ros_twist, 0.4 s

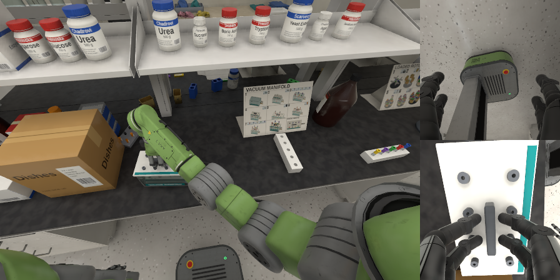R 516 155 1061, 0 0 -100, -99 13 0, 23, tips 18 -19 146, 18 20 146, -18 20 146, -18 -19 146. L 98 436 694, -7 -28 -96, 97 -26 0, 126, tips 18 74 147, 18 -74 147, -18 -74 147, -18 74 147. Base. Head -8 51. Camera 108 -8 1682, 62 -9 -78, -14 -99 0

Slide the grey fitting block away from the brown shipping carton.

right_twist: {linear: {x: -0.001, y: 0.001, z: 0.021}, angular: {x: 0.00, y: 0.00, z: 0.00}}
right_gripper: {position: 0.024}
right_thumb: {thumb_x: 0.000, thumb_y: 0.000, thumb_z: 0.000}
right_index: {index_x: 0.000, index_y: 0.000, index_z: 0.000}
right_middle: {middle_x: 0.000, middle_y: 0.000, middle_z: 0.000}
right_ring: {ring_x: 0.000, ring_y: 0.000, ring_z: 0.000}
left_twist: {linear: {x: 0.000, y: 0.000, z: 0.000}, angular: {x: 0.00, y: 0.00, z: 0.00}}
left_gripper: {position: 0.126}
left_thumb: {thumb_x: 0.000, thumb_y: 0.000, thumb_z: 0.000}
left_index: {index_x: 0.000, index_y: 0.000, index_z: 0.000}
left_middle: {middle_x: 0.000, middle_y: 0.000, middle_z: 0.000}
left_ring: {ring_x: 0.000, ring_y: 0.000, ring_z: 0.000}
cmd_vel: {linear: {x: 0.000, y: 0.000}, angular: {z: 0.000}}
head: {pan: 0.00, tilt: 0.00}
